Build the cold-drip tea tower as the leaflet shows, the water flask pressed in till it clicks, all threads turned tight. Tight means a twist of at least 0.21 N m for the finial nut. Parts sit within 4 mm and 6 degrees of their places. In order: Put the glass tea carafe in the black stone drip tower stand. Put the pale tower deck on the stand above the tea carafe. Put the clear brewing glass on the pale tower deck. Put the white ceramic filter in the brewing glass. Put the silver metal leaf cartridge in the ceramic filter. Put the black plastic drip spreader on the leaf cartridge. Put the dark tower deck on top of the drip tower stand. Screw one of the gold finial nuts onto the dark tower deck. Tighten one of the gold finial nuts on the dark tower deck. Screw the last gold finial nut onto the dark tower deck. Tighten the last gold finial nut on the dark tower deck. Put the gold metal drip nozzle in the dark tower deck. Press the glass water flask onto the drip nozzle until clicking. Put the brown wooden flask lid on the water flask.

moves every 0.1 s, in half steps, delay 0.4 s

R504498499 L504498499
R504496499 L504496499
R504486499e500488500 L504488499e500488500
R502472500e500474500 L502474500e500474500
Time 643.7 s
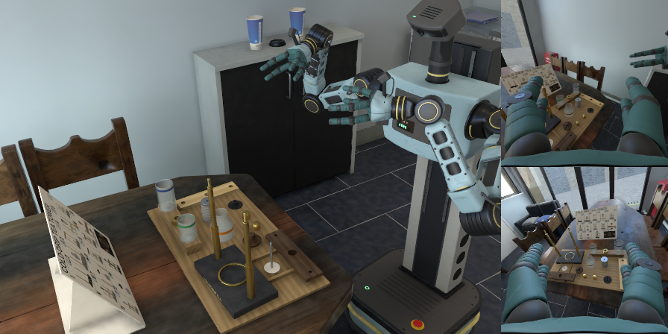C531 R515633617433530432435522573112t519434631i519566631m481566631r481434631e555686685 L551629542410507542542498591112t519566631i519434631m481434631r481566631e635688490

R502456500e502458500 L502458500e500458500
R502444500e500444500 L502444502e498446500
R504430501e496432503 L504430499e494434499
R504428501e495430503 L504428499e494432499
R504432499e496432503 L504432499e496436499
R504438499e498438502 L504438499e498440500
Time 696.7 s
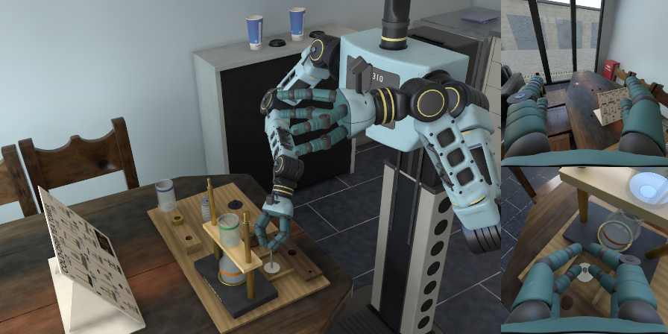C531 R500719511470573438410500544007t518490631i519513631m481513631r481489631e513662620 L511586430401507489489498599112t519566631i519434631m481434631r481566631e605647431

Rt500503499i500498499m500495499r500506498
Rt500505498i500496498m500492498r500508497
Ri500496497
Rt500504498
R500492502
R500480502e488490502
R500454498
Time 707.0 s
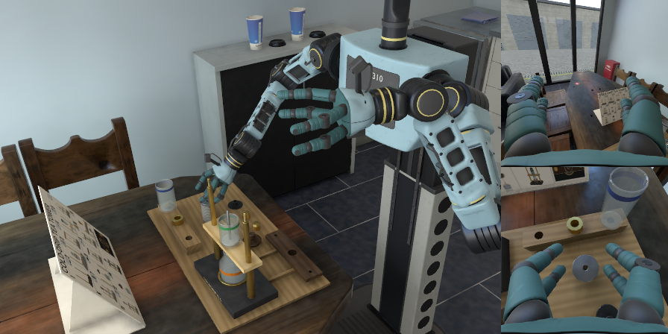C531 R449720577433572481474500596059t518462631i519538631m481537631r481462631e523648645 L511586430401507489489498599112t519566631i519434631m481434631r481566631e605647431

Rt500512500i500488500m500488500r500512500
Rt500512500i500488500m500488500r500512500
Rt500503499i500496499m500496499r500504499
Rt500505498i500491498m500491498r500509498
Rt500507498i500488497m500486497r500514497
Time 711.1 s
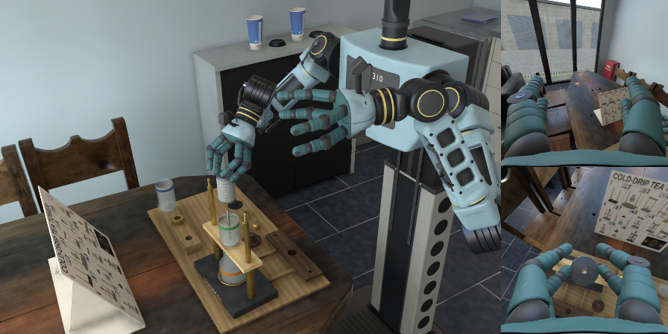C531 R473653502453572448425499566032t518476631i519524631m481527631r481472631e501658593 L511586430401507489489497599112t519566631i519434631m481434631r481566631e605647431

hold
Rm500476492r500525492
hold
Rm500475492r500526492
hold
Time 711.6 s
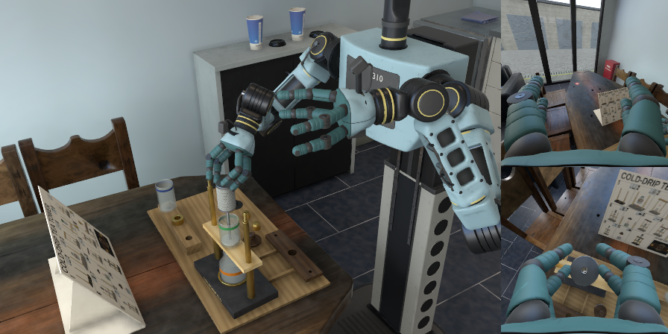C531 R472657499455571447423500564032t518476631i519524631m481527631r481472631e502659593 L511586430401507489489498599112t519566631i519434631m481434631r481566631e605647431

Rm500474491r500527491
R501498504
Rm500473491r500528491
hold
Rm500472490r500529490
hold
Rm500471490
R503500504r500530489
R503502504
R503506504m500470489r500531489
R501508504r500531488
R501512504m500469489
R501514504r500532488
R503514504m500468488
R503514504r500533487
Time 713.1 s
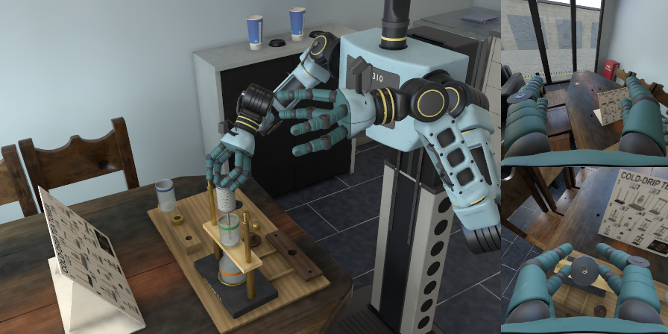C531 R472657500455571447424500564032t518476631i519524631m481527631r481473632e503659593 L511586430401507489489498599112t519566631i519434631m481434631r481566631e605647431

R502512502m500467488
R500512502m500467487
R500514502m500466487r500534486
R501514504
R501514504m500466486
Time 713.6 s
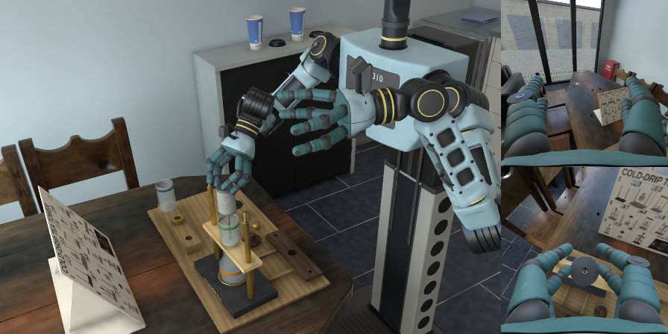C531 R473660500455571447424500564032t518476631i519524631m481527631r481473632e504660594 L511586430401507489489498599112t519566631i519434631m481434631r481566631e605647431

R503514504m500465486r500535485
R503514504
R501514504
R501514504m500464485r500536485
R501514504r500536484
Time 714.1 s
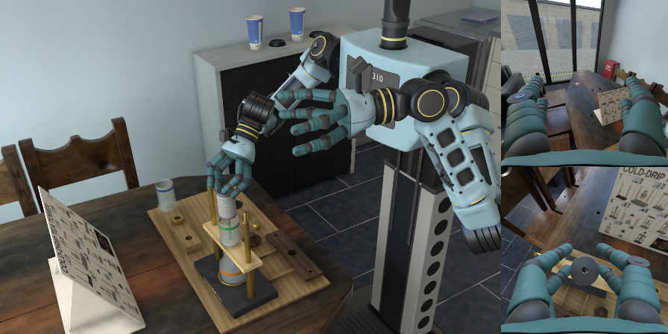C531 R472663500455571447424500564032t518476631i519524631m481527632r481473632e505661596 L511586430401507489489498599112t519566631i519434631m481434631r481566631e605647431

R501514504m500463484
R500512502r500537484
R500510502
Rm500462484r500538483
Rm500462483
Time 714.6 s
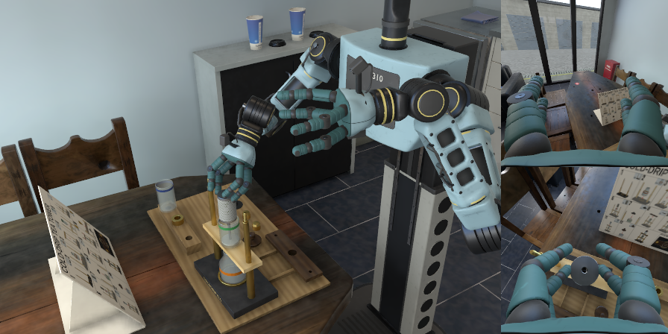C531 R472666500455571446423500564032t518476631i519524631m481527632r481473632e506662597 L511586430401507489489498599112t519566631i519434631m481434631r481566631e605647431

hold
R503500504m500461483r500539482
Rm500461482
hold
R500502502
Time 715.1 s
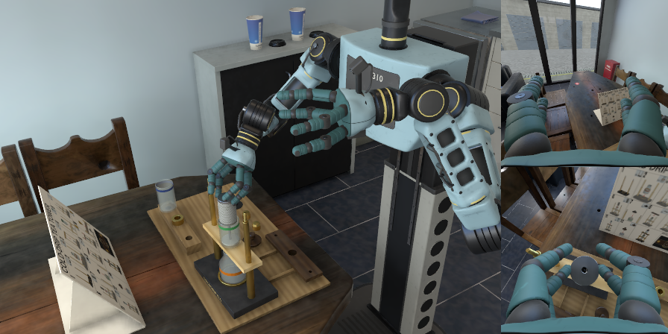C531 R472668500455571447424500564032t518476631i519524631m481527631r481473632e506663597 L511586430401507489489498599112t519566631i519434631m481434631r481566631e605647431

R500514502r500540481e500500508
R500530502m500460481
R500546502
R502556502
R502558502
R502554502
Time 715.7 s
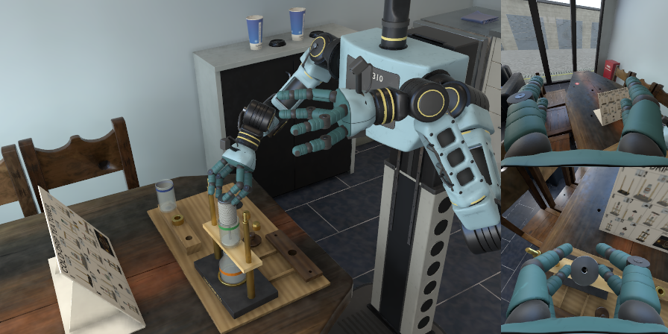C531 R472669500455571447423500564032t518476631i519524631m481527631r481473632e506663598 L511586430401507489489498599112t519566631i519434631m481434631r481566631e605647431

R500542502
R501530504
hold
hold
hold
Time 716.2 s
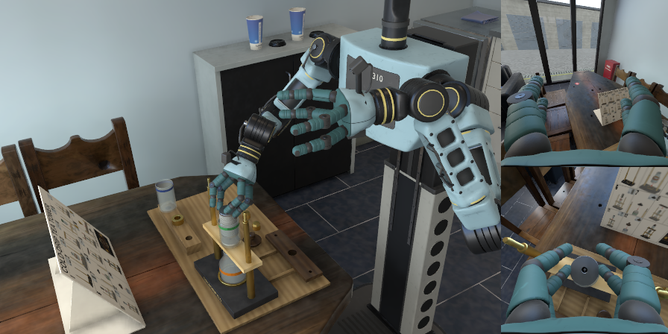C531 R472679500455571446424500564032t518476631i519524631m481527631r481473632e509665600 L511586430401507489489498599112t519566631i519434631m481434631r481566631e605647431

hold
Rt500491500i500509500m500468485r500533485
Rt500486500i500514500m500473489r500527489
Rm500475489r500525489
Rm500477490r500523490
Rm500478491r500521491
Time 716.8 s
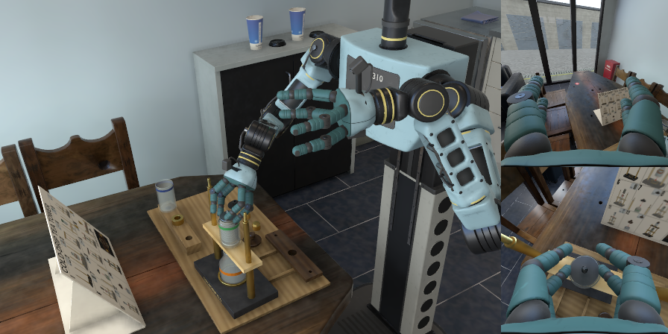C531 R472683500455571446423500564032t518476631i519524631m481527631r481473632e511666601 L511586430401507489489498599112t519566631i519434631m481434631r481566631e605647431

Rm500480493r500520493
Rm500482494r500518494
Rm500484495r500516495
Rm500486496r500514496
Rm500488496r500512496
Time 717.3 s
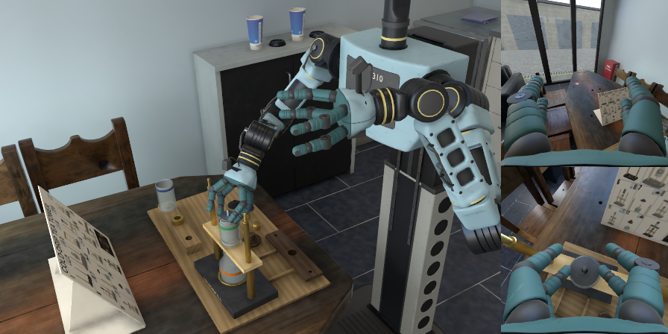C531 R472683500455571446423500564059t518462631i519537631m481527630r481473630e511666601 L511586430401507489489498599112t519566631i519434631m481434631r481566631e605647431

Rm500489497r500511497
Rm500491498r500509498
Rm500493498r500507498
Rm500495499r500505499
Rm500497500r500503500
Rm500498500r500502500
Rm500500501r500500501
Rm500501500r500498500
Rm500503500r500497500
Rm500504500r500496500
Rm500506501r500494501
Rm500506501r500494501
hold
Rm500503500r500497500
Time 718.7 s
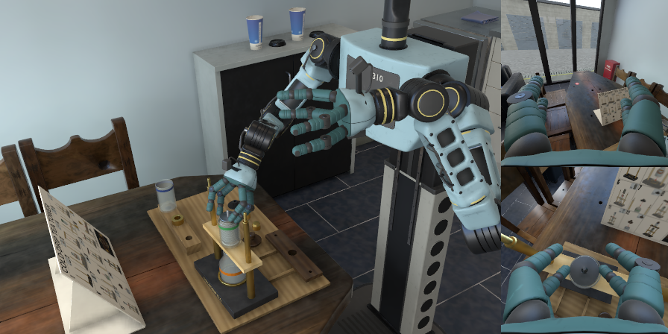C531 R472683500455571446423500564059t518462631i519537631m481530630r481469630e511666601 L511586430401507489489498599112t519566631i519434631m481434631r481566631e605647431

hold
hold
R508488511
R517478521
R531460539e496494529
R542456553500502500500e500492541
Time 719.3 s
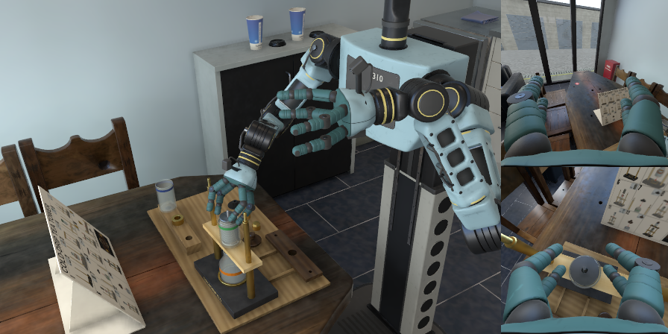C531 R472683500455571447423500564059t518462631i519537631m481537631r481462631e511666601 L511586430401507489489498599112t519566631i519434631m481434631r481566631e605647431

R543476560500504500500e511496551
R540512565500508500500t500506500i500494500m500494500r500506500e524502558
R530558567502514498500t500501500i500498500m500498500r500502500e541506567
R523592571502520498500t500505499i500492499m500492499r500508499e550508573
R515610583502524498500t500505500i500495500m500495500r500505500e557502578
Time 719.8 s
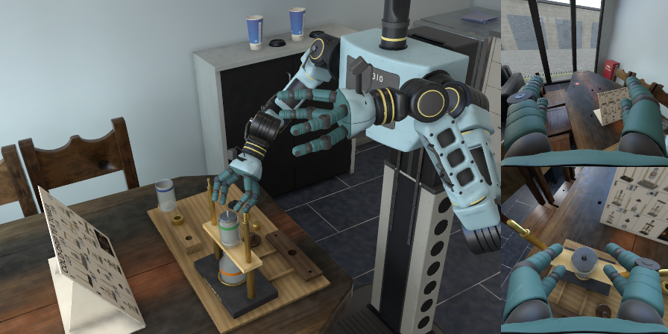C531 R477677506454571446424500565059t518462631i519538631m481538631r481462631e511665605 L511586430401507490489498599112t519566631i519434631m481434631r481566631e605647431

R509612594502528498500i500495500m500495500r500505500e558494582
R504604607504530497500t500505500i500495500m500495500r500505500
R498596617504532497500t500505500i500496500m500495500r500505500
R496586626504532497500i500495499m500495499r500505499
R491576631504534497500i500498500m500498500r500502500
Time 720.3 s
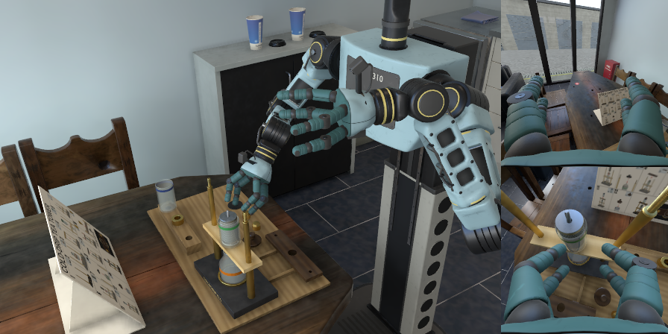C531 R482690519449572452431500573046t518468631i519531631m481531631r481469631e518666619 L511586430401507490489498599112t519566631i519434631m481434631r481566631e605647431

R489568635502534498500t500503499i500495499m500494499r500505499e556464570
R488562637502534498500t500500501i500500501m500500501r500500501e574472560
R486556640502536498500t500500501e594482548
R483552643504536497500e609490534
R481546643504538497500r500499500e616496519
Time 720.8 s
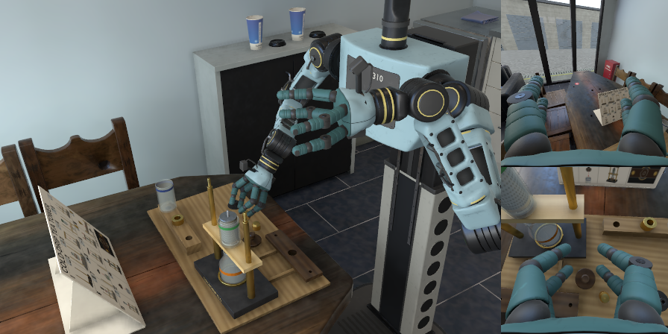C531 R481708543442574465449501586036t518474631i519526630m481526631r481474630e528661635 L511586430401507490489498599112t519566631i519434631m481434631r481566631e605647431

R479544645504538497500m500501500e616498506
R480542647504538497500e599494504
R479540643504536497500e587498494
R478546619504530497500e559506488
R478552590502522500500t500500499e535516480
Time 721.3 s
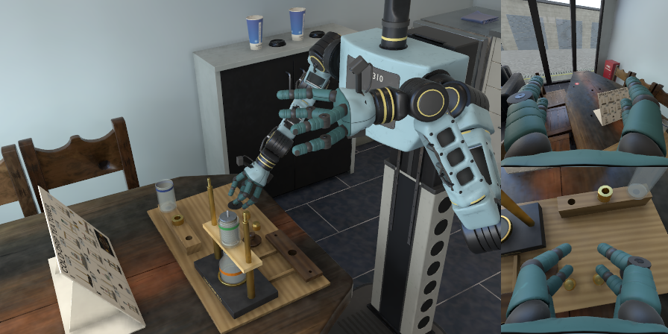C531 R477719570438575479470502595035t518474632i519526631m481525631r481474631e545657645 L511586430401507490489498599112t519566631i519434631m481434631r481566631e605647431

R480548553502514500500e512520481
R485538528e501518484
R492522510e498512488
Re499506494
hold
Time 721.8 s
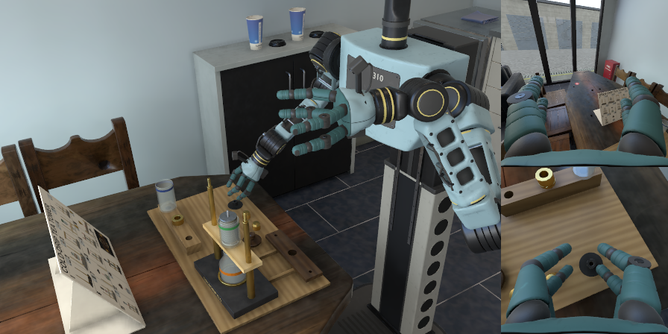C531 R472728594436577492489501599035t518474631i519526631m481526631r481474631e560656645 L511586430401507490489498599112t519566631i519434631m481434631r481566631e605647431

hold
hold
hold
hold
hold
R502500500
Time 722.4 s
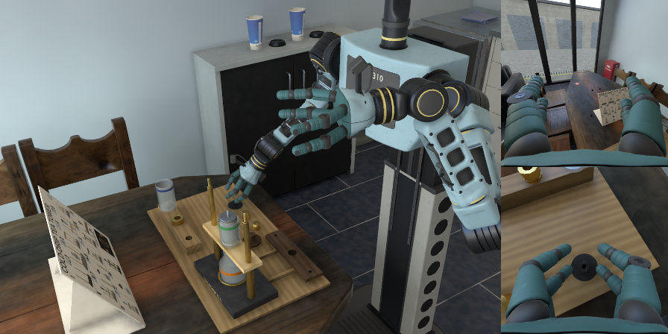C531 R471732596436577494491500600035t518474631i519526631m481526631r481474631e560659643 L511586430401507489489498599112t519566631i519434631m481434631r481566631e605647431

hold
hold
R498512498
R494524499500502500500
R494530499
R494528499
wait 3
Rt500505500i500494500m500493500r500506500
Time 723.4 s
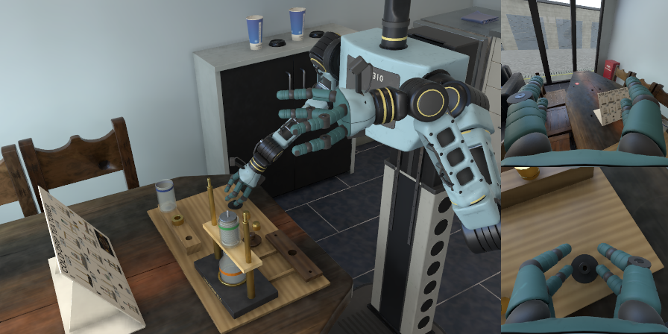C531 R470735596436577495492500600035t518474631i519526631m481526631r481474631e560661641 L511586430401507489489498599112t519566631i519434631m481434631r481566631e605647431

Rt500502500i500497499m500497499r500502499
Rt500504499i500492498m500492498r500507498
R502500502t500504500i500495500m500494500r500505500
Rm500496501r500503501
R502500502t500503501i500497501m500497501r500502501
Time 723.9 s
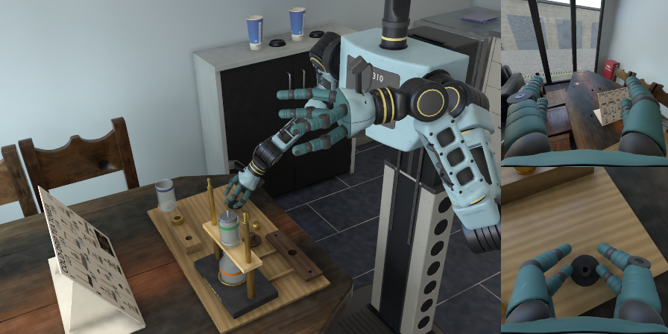C531 R469737595436577495492500600034t518475631i519525631m481525631r481475631e559662640 L511586430401507489489498599112t519566631i519434631m481434631r481566631e605647431

Rt500504500i500496500m500496500r500504500
Rt500504500i500496500
Rt500501500i500498500r500501500
Rt500503499i500494498m500493498r500506498
Rt500506498i500489496m500488495r500511496
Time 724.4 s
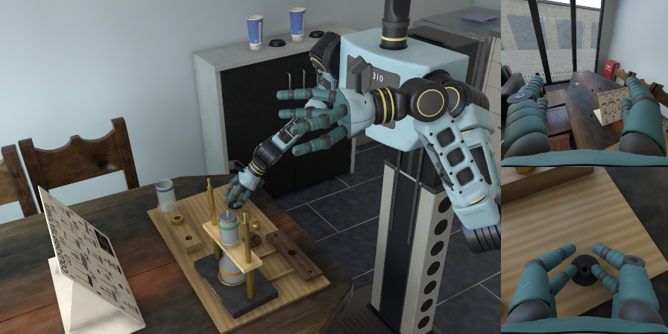C531 R469737595436577495492500600021t518481631i519518631m481518631r481481631e560662640 L511586430401507489489498599112t519566631i519434631m481434631r481566631e605647431

Rt500508497i500487495m500485494r500514495
hold
Ri500495498
Rt500495503i500510504m500501501r500502501
hold
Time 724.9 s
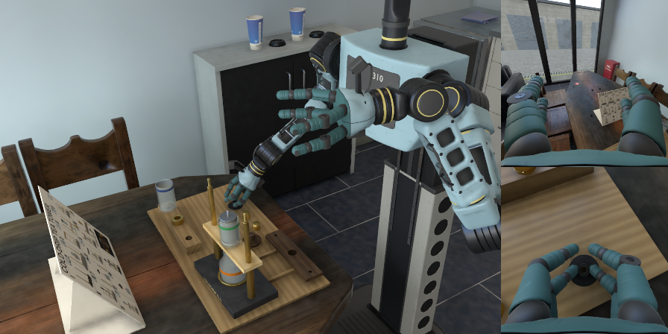C531 R469737595436577495492500600009t518486630i519511630m481514631r481483630e560662640 L511586430401507489489498599112t519566631i519434631m481434631r481566631e605647431

Rr500503500
Rr500504500
hold
Rr500504499
Rm500498499r500504499
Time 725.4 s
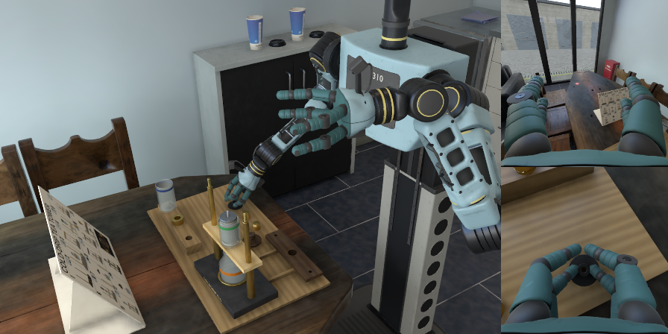C531 R469737595436577495492500600006t518487630i519510630m481515631r481483632e560662640 L511586430401507489489498599112t519566631i519434631m481434631r481566631e605647431

R500494502r500504499
R500480500m500497499r500505499
R502464489r500505498e497488513
R506448468500496500500m500496498e494490511
R508438441500492500500m500495498e489498504
R510432412500488500500e484510493
R512430393498486500500m500494498e478520482
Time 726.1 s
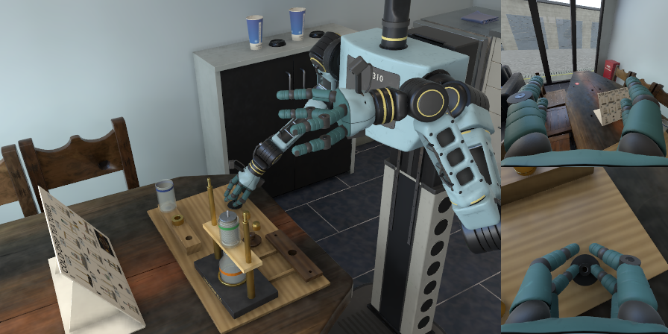C531 R469736595436577495492500600012t518486631i519514631m481517632r481485632e560662640 L511586430401507489489498599112t519566631i519434631m481434631r481566631e605647431

R514428381498484500500e473528471
R513426379498482500500m500494498e468532464
R513426379500480500500m500493498e462536457
R514424381500480500500r500505498e457538450
R512424381500480500500m500493498e453540440
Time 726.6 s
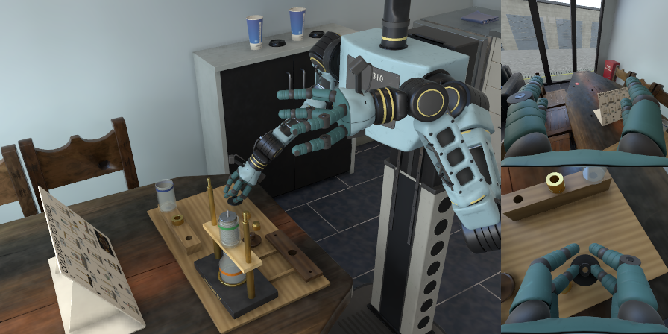C531 R471725584437577492487500599012t518486631i519514631m481516631r481485631e557662640 L511586430401507489489498599112t519566631i519434631m481434631r481566631e605647431

R510420381498480500500m500493498e451538433
R510420381498478500500e448536425
R508416384498478500500m500493498e444532418
R509416386500476500500r500506498e441528412
R507412386500476500500m500493498e438524407
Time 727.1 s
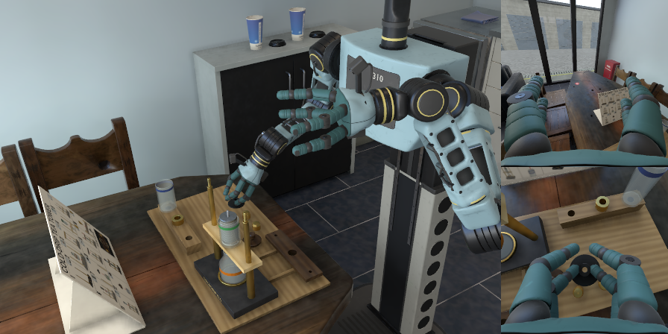C531 R473711560438577485475500597012t518486631i519514631m481515631r481485631e550669631 L511586430401507489489498599112t519566631i519434631m481434631r481566631e605647431

R507410388500474500500r500507497e434516401
R504406393498472500500e432508400
R501402396498470500500m500492498e430498398
R498398402498468498500r500507497e428488399
R495392407498466498500r500508498e426476401
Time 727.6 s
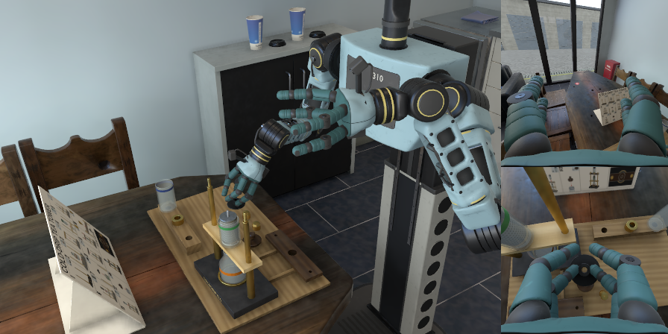C531 R475695536441577476461499592012t518486631i519514631m481515631r481484631e540675615 L511586430401507489489498599112t519566631i519434631m481434631r481566631e605647431

R493392416498462500500
R488398425498460500500m500492497
R487426437500462500500
R489464447500468500500r500509497
R492506461498476500500
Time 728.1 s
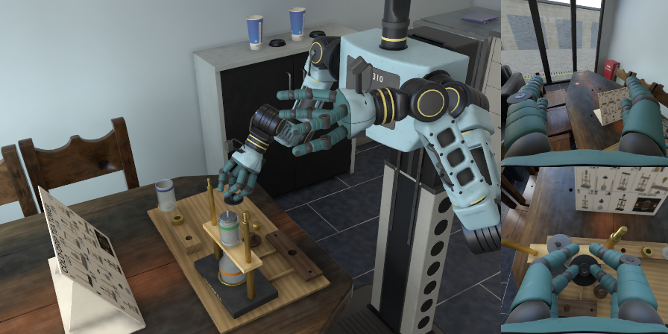C531 R475676515447577465444500583012t518486631i519514631m481515632r481484631e526675595 L511586430401507489489498599112t519566631i519434631m481434631r481566631e605647431

R495544475498484500500
R498556488
R499552496r500510497
R500534502498498500500m500492496
R500518502m500491496r500510496
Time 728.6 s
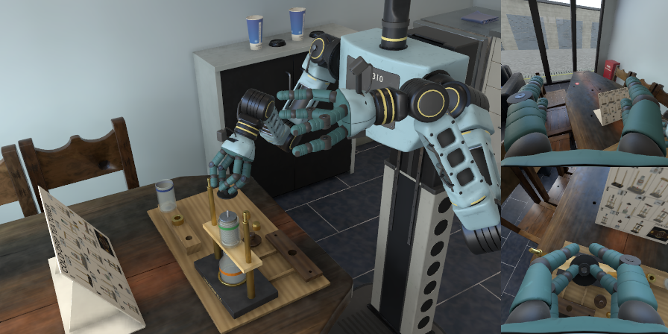C531 R473663502457577453426499568012t518486631i519514631m481515632r481484631e516669583 L511586430401507489489498599112t519566631i519434631m481434631r481566631e605647431

hold
hold
Rr500510496
hold
hold
